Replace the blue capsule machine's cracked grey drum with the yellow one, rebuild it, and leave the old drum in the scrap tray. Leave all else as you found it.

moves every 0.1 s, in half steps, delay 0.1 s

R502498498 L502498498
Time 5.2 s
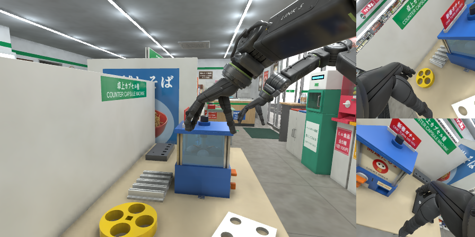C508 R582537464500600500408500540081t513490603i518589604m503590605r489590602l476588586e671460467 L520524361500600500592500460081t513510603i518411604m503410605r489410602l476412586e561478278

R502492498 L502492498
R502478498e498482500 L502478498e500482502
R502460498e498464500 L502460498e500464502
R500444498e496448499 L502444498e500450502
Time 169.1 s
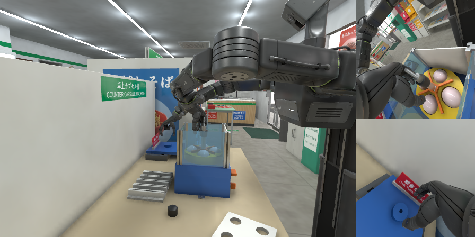C508 R485568533500600500401500515058t513504605i519574605m505575605r492533556l482533550e576491540 L522542439500600500438500422038t511484604i517431606m504436605r490436602l476434592e532484354

L569500456i501511499
L557500492i500504500m501509499e503486495
L530500531i499500500r502508500
L498500565m500501500r500503500
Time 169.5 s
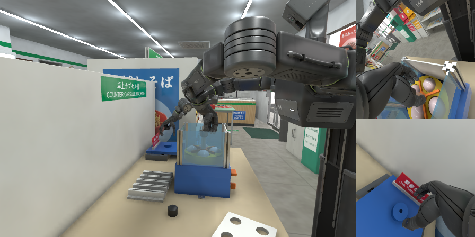C508 R485567532499600500401499515058t513504605i519574605m505575605r492533556l482533550e576491540 L532542432500600500438500422036t512485604i518438605m503436605r489434602l476434592e535482346

L470500573i500499500r500501500
L453500563m500499500r500499500
L445498529r500499500
L439498487t492494500
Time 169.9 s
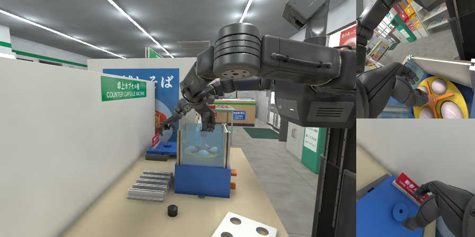C508 R485568533500600500401500515058t513504605i519574605m505575605r492533556l482533550e576491539 L529542442501600499437500422041t520491605i518437605m503437605r490437602l476434592e532483356

L461500454t493491500e506504471
L502500435t498497500
L541498433t500499500
L567500437t501501500
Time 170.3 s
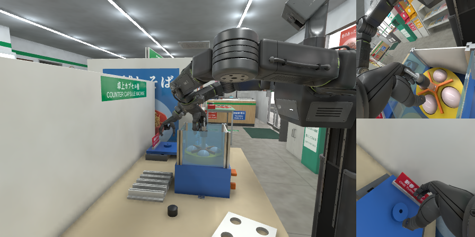C508 R485568533500600500401500515058t513504605i519574605m505575605r492533556l482533550e576491539 L522542439500600500438500422038t511484605i517431606m503436605r490436602l476434592e532484354

L569500458t501501500i501511499
L557500492i500505500m502510499
L530500531i500501500m501504499r502507499e488494534
L498500565i500499500m500501500r500503500e479494565
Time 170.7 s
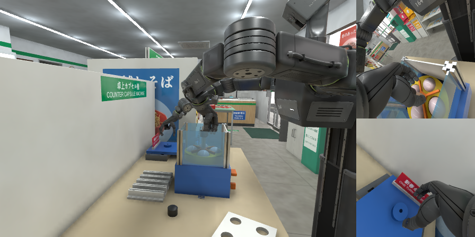C508 R485567532499600500401499515058t513504605i519574605m505575605r492533556l482533550e576491539 L532542432500600500438500422035t512485605i518438605m503436605r489434602l476434592e535483346

L470500573m500499500r500501500
L453500563
L449498534r500499500
L454496506t492494499
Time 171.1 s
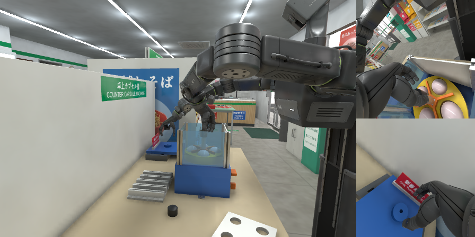C508 R485568533500600500401500515058t513504605i519574605m505575605r492533556l482533550e576491539 L529542442501600499437500422041t520491605i518437605m504437605r490437602l476434592e532483356

L468496489t493490499
L483496484t498496500
Lt500499500
Lt501501500
